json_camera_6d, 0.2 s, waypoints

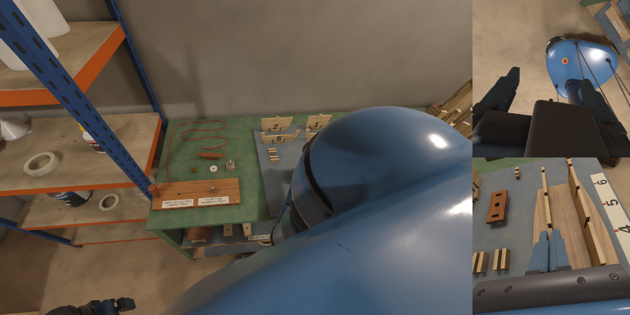R 464 41 772, 82 29 49, 8 80 -60, 5. L -369 485 546, 0 60 80, 79 -49 37, 94. Base. Head -38 53. Camera 1602, 0 -60 -80
{"right": {"position": [0.464, 0.041, 0.772], "rotation": [0.569, -0.528, -0.631, 0.076, 0.797, -0.599], "gripper": 0.005}, "left": {"position": [-0.369, 0.485, 0.546], "rotation": [-0.616, -0.629, 0.474, 0.788, -0.492, 0.371], "gripper": 0.094}, "base": [0.000, 0.000, 0.000], "head": [-0.663, 0.924]}

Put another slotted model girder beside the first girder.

{"right": {"position": [0.464, 0.042, 0.772], "rotation": [0.565, -0.529, -0.633, 0.076, 0.797, -0.599], "gripper": 0.022}, "left": {"position": [-0.369, 0.485, 0.546], "rotation": [-0.616, -0.629, 0.474, 0.788, -0.492, 0.371], "gripper": 0.094}, "base": [0.000, 0.000, 0.000], "head": [-0.663, 0.924]}
